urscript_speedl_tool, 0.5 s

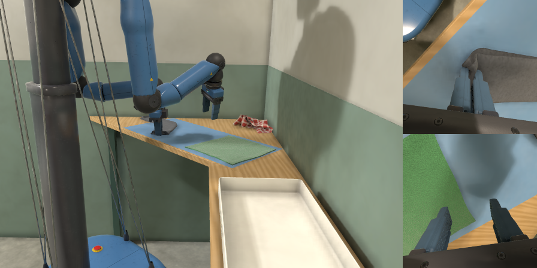R 43 308 1380, -6 95 30, -52 -28 81, 59. L -187 426 1480, 4 98 21, 16 -21 96, 7. Base. Camera 1241, 1 28 96, 100 -2 0

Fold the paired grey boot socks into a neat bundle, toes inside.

speedl(in_tool([0.000, 0.000, 0.000, 0.00, 0.00, 0.00]), a=5) # right
rq_move(96) # right
speedl(in_tool([-0.001, 0.003, -0.003, 0.01, 0.00, -0.01]), a=5) # left
rq_move(235) # left
set_base([0.000, 0.000, 0.000])
